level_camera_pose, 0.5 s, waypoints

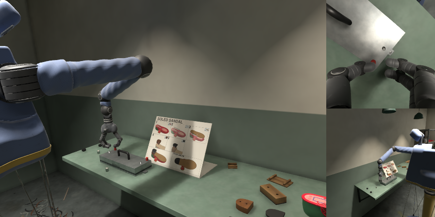R -399 548 1509, 1 100 -1, -99 1 15, 22, tips 0 -23 161, 15 21 160, -15 21 160. Base. Camera 620, -2 20 98, 100 8 0
R400637627501600499401501515022t500500500i500500500m500500500 B500500500

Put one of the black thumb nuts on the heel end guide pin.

R400629627500600500401500516022t500500498
